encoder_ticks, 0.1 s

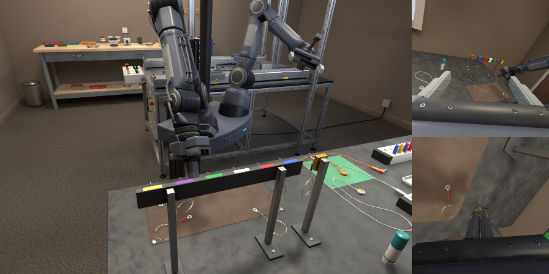R joints 55 4 6 120 -44 6 82, 351 -542 127, 47 -38 -80, 87 2 50, 3. L joints 2 1 -4 122 79 64 74, 402 73 356, 35 -94 -7, -88 -35 32, 110. Torso joints 523. Camera 671 -926 525, -53 72 -46, 80 60 2
2668,2088,2119,3414,1550,2121,2984,3,2068,2054,2007,3441,2942,2781,2894,110,523

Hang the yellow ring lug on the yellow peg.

2727,2067,2150,3398,1822,2128,2948,0,2068,2054,2007,3441,2942,2781,2894,110,523
